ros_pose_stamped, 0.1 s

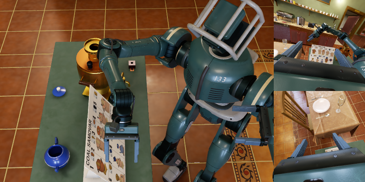R 604 -14 421, 49 41 -77, 65 -76 1, 86. L 325 235 557, 57 -82 -7, -82 -57 3, 110. Base. Camera 1010 406 1462, -49 -42 -76, -66 75 0
right_pose: {position: {x: 0.6043, y: -0.0143, z: 0.4207}, orientation: {x: -0.882, y: -0.324, z: -0.321, w: 0.115}}
right_gripper: {position: 0.0860}
left_pose: {position: {x: 0.3250, y: 0.2350, z: 0.5570}, orientation: {x: 0.652, y: -0.332, z: 0.600, w: 0.325}}
left_gripper: {position: 0.1100}
base: {forward: 0.0000, left: 0.0000, turn_left: 0.000}

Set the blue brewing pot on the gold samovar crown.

right_pose: {position: {x: 0.6034, y: -0.0373, z: 0.4097}, orientation: {x: -0.883, y: -0.322, z: -0.322, w: 0.114}}
base: {forward: -0.0001, left: -0.0001, turn_left: 0.000}
